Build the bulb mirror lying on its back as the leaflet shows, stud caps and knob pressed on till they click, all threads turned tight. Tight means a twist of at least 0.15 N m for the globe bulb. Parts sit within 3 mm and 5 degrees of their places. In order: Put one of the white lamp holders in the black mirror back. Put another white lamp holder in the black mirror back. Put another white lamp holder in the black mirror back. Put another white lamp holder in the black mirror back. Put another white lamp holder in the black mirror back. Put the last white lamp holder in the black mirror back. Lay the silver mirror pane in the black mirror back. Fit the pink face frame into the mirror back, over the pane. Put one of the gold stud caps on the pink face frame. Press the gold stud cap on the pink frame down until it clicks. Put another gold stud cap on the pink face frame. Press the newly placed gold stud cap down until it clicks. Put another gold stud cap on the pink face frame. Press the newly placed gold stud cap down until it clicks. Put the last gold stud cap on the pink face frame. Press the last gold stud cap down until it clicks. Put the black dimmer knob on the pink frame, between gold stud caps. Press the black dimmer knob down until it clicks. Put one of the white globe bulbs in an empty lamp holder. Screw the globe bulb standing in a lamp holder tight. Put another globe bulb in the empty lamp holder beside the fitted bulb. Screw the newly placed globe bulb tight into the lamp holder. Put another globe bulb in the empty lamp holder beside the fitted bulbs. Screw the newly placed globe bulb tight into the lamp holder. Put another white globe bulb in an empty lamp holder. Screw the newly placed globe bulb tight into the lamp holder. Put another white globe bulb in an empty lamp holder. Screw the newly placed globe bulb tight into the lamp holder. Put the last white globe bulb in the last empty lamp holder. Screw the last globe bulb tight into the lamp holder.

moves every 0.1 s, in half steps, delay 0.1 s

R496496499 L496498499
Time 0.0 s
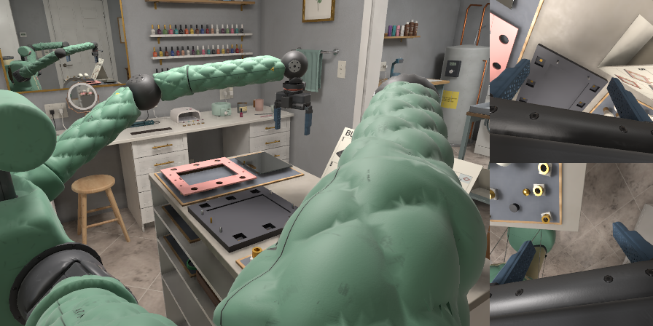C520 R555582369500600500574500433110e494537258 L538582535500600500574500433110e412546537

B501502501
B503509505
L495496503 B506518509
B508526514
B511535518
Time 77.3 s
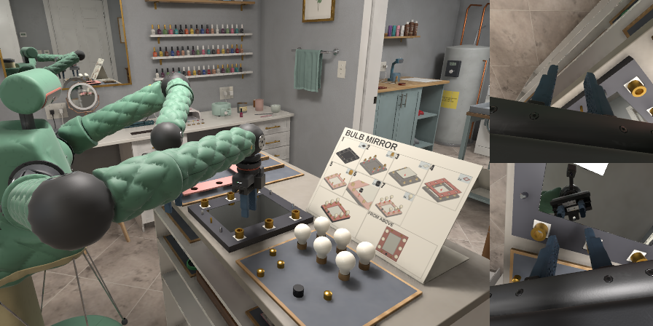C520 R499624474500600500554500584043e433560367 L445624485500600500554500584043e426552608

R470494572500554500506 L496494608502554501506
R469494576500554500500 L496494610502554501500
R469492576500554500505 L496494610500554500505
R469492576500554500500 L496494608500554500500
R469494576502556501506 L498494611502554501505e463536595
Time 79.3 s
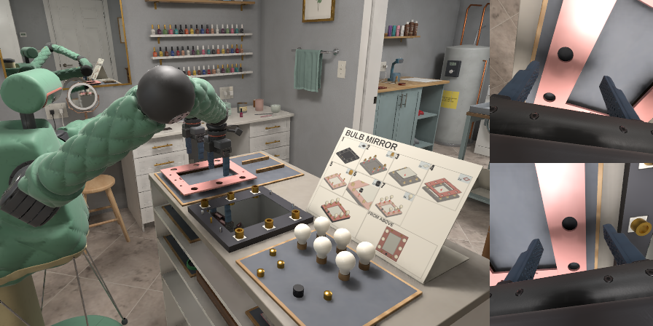C520 R473623548500600500554500416086e456531428 L446623595500600500554500416086e372587694

R497500501500512500503e513512513 L498500506501512498503
hold
hold
hold
hold
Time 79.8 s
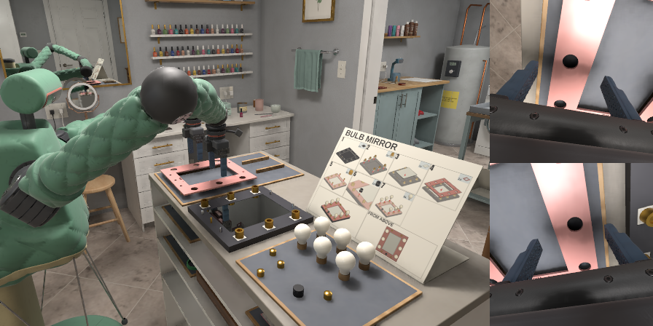C520 R473623549500600500550500413089e457531428 L446624596500600500550500413089e370588695

hold
hold
L499496497
R499500497 L501496496
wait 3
R499516497 L499518497
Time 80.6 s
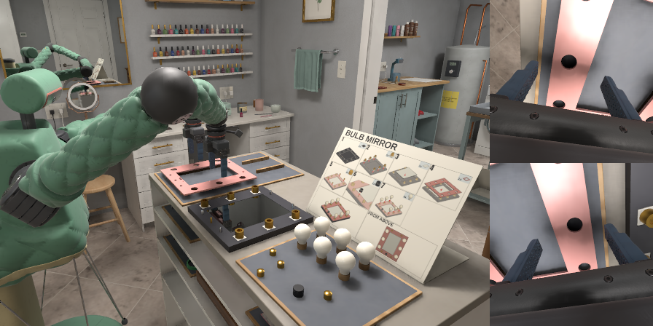C520 R473623549500600500550500413089e457531428 L446623595500600500550500413089e371587694

R499536497 L499538497
R501548498 L501548498
R501546498 L501544498
R499528497 L498530499
R496514499 L496514499
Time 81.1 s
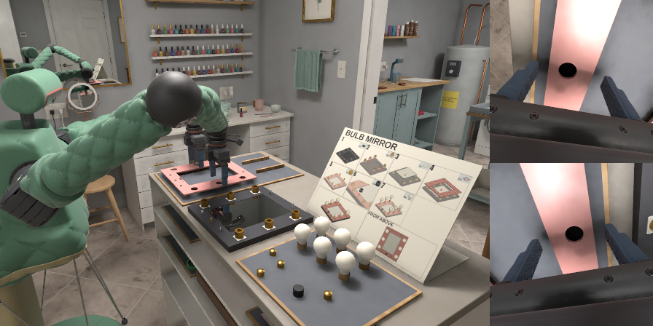C520 R473634548500600500550500413089e460534430 L446634595500600500550500413089e371593695

hold
L499498497
R501498498500500500466 L501498498500500500466
hold
hold
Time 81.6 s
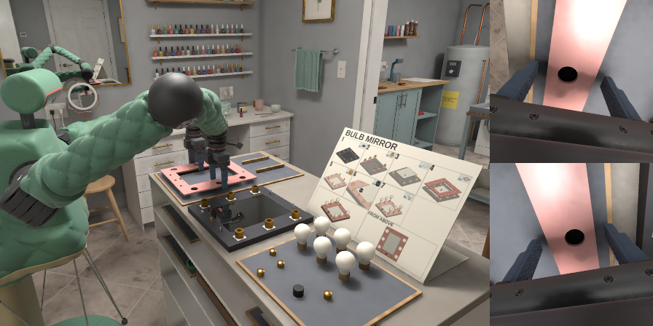C520 R473635548500600500550500413089e460535431 L446635595500600500550500413089e371594695

hold
hold
hold
R498494499 L496494499
R499476497 L499476497
R501456492e499502489 L501456492e511478491
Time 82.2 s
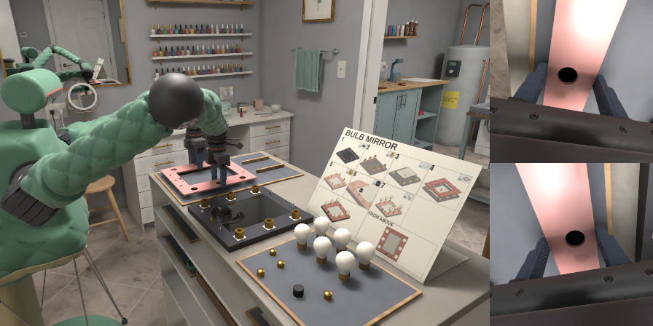C520 R473634548500600500550500413065e460534430 L446634595500600500550500413065e371593695

R515452467 L514452469
R530464440 L530464440
R543482419502498501500 L541480419500498500500
R547494412 L545492412
R549498409e491540424 L549498409e587492433
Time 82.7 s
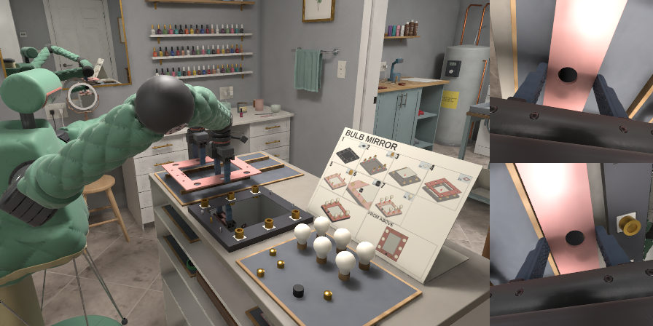C520 R480626535500600500551500414065e455537414 L453626582500600500550500414065e387587684

R548496410e490542427 L546498410
R548494410e487540431 L546496410500498500500
R547496412500500500500e485538436 L544496411
R548496410e484540440 L546496410
R547496412498500499500e484538444 L545498412
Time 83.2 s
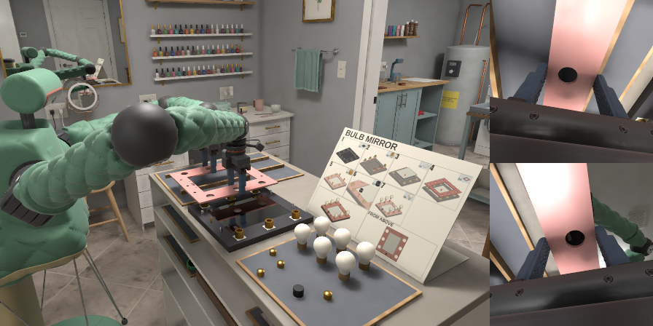C520 R493627511500600501552501414065e449547393 L466626557499600500551501414065e407584664

R547496412498500499500e483536448 L545498412499498497500
R547494414e484536453 L545498414
R545496414 L544498416
R543496419500500500500 L543496419
R540496427 L539496426
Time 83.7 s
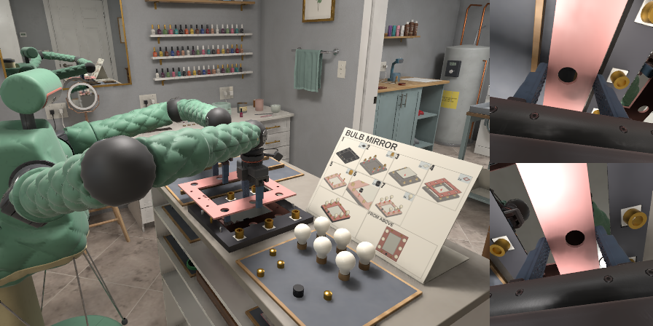C520 R506627488500600501552501415065e441556378 L478626534499600500552501415065e422583643

R534496435 L534496435
R527496448e497524484 L525498447
R521500461e501522490 L519502460499498497500
R512508476 L509510478
R503514490 L502514492
